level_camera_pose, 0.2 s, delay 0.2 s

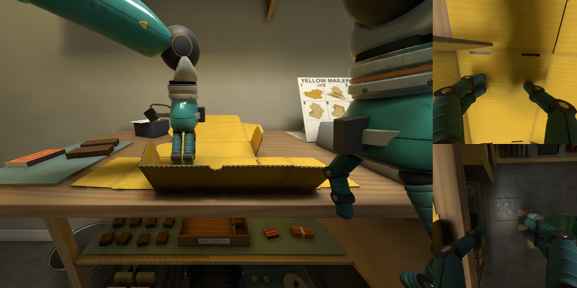R 174 139 120, 17 98 -4, 1 -4 -100, 63, tips 0 -41 146, 12 39 146, -12 39 146. L -66 147 322, 0 100 8, 1 -8 100, 64, tips 0 41 146, 12 -40 147, -12 -40 147. Base. Head 0 17. Camera 170, 0 29 96, 100 0 0
R543535280517598496501496400063t500500500i500500500m500500500 L483537330500600508501492600064t500500500i500500500m500500500 B500500500 E500500

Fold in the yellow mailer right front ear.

R543538281517598496501495400063 L483539330500600509500491600068t500499500i500497502m500495501
